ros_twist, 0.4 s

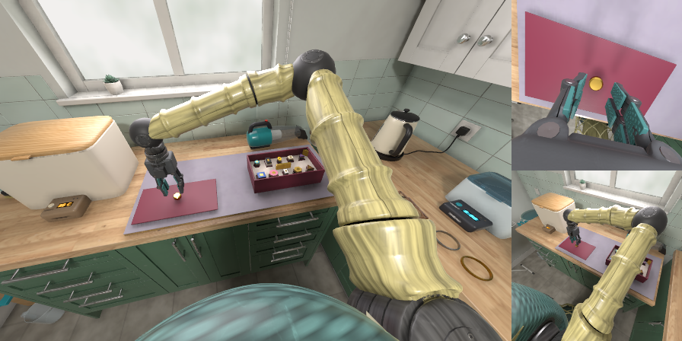R 654 111 95, 0 -1 -100, -13 -99 1, 45. Base. Head -20 42. Camera 129 -29 583, 69 -26 -67, -35 -94 0

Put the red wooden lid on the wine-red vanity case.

twist: {linear: {x: -0.001, y: 0.005, z: -0.022}, angular: {x: 0.00, y: 0.00, z: 0.00}}
gripper: {position: 0.045}
cmd_vel: {linear: {x: 0.000, y: 0.000}, angular: {z: 0.000}}
head: {pan: 0.00, tilt: 0.00}
